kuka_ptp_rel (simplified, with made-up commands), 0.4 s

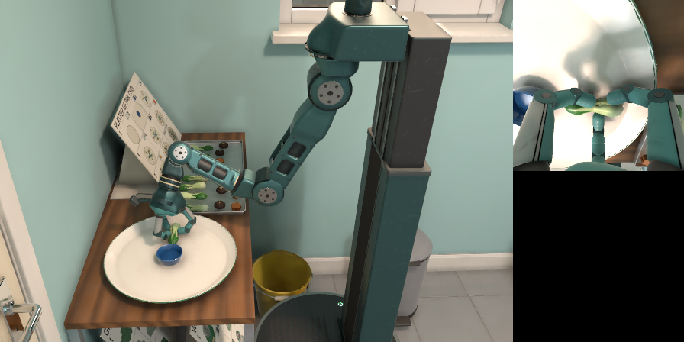R joints 6 19 100 37 -99 126, 500 24 10, 0 0 -100, -49 -87 0, 24, tips 0 -13 134, 19 11 134, -22 13 136. Torso joints 601. Base. Camera 300 1148 935, -3 -84 -54, -100 3 1

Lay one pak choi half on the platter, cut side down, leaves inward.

PTP_REL {A1 -0.11, A2 -0.28, A3 -0.44, A4 -0.11, A5 0.65, A6 -0.36}
GRIP(31.4)
SET_thumb({thumb_x 0.0, thumb_y -10.6, thumb_z 2.4})
SET_index({index_x 5.1, index_y 3.2, index_z 2.1})
SET_middle({middle_x -5.5, middle_y 3.3, middle_z 1.4})
